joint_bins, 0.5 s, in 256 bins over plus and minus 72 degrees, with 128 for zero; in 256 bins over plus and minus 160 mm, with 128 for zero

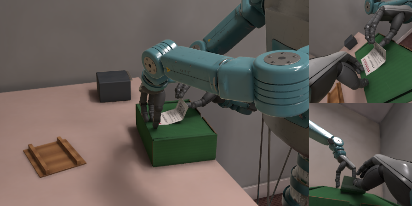R joints 46 37 -105 125 99 96 -58, 406 -81 121, 90 34 -27, 38 -31 87, 15, tips 16 32 124, 21 62 125, 4 63 125. L joints 90 18 -89 84 95 -53 -25, 504 -41 92, 0 0 -100, -8 100 0, 27, tips 15 -26 124, 21 -68 125, 4 -68 125. Torso joints 258. Base. Camera 733 836 525, -24 -89 -39, -97 26 0

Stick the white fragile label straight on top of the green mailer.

128 128 128 128 128 128 128 44 127 128 128 128 128 128 128 128 128 126 132 126 138 122 131 136 71 128 128 128 128 128 128 128 128 128 128 128 128 128
